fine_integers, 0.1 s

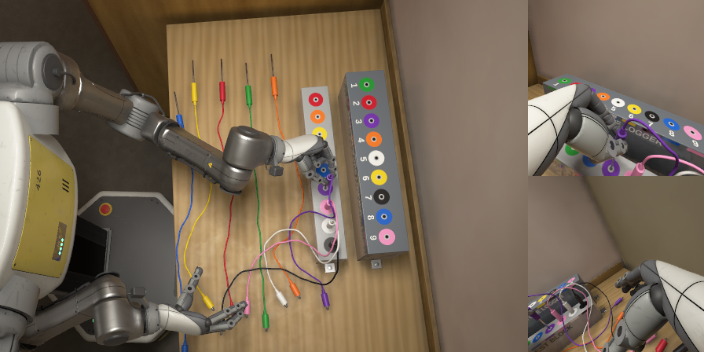R 407 -113 213, 54 67 -50, 78 -63 0, 104, tips 9 -10 133, 25 112 135, 7 113 135, -11 113 131. L 646 151 193, 52 -48 -71, -70 -72 -3, 2, tips 16 -37 135, 17 -63 136, 7 -48 68, -11 -46 60. Base. Camera 512 -169 1460, -1 24 -97, 100 2 -1
40730,-11297,21250,-21706,-10372,-12466,10370,876,-998,13307,2489,11230,13490,652,11273,13533,-1138,11313,13133,64613,15123,19278,24803,-10244,10430,203,1629,-3721,13477,1727,-6264,13591,715,-4824,6772,-1055,-4630,6048,0,0,0

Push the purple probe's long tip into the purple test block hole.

40732,-11282,21251,-21707,-10367,-12457,10370,876,-993,13308,2491,11222,13493,655,11266,13535,-1140,11305,13136,64612,15117,17881,24800,-10245,10439,0,2027,-5811,12786,2105,-4186,12811,710,-4829,6770,-1054,-4638,6050,-3,2,2
